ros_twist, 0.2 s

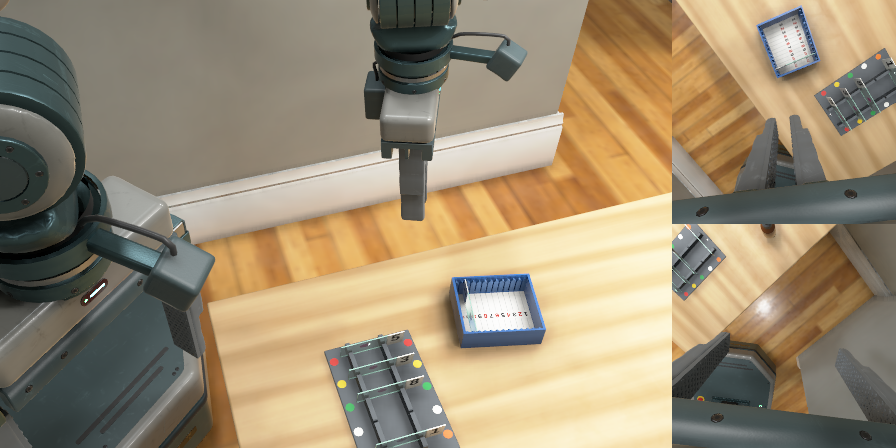R 662 -253 267, 0 0 -100, 0 -100 0, 128. L 692 131 160, 7 4 -100, 39 -92 -1, 16. Camera 925 -383 732, -37 57 -74, 84 54 0

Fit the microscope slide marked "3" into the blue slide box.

right_twist: {linear: {x: 0.000, y: -0.003, z: -0.001}, angular: {x: 0.00, y: 0.00, z: 0.00}}
right_gripper: {position: 0.128}
left_twist: {linear: {x: 0.067, y: -0.213, z: -0.081}, angular: {x: 0.07, y: -0.12, z: 0.65}}
left_gripper: {position: 0.016}
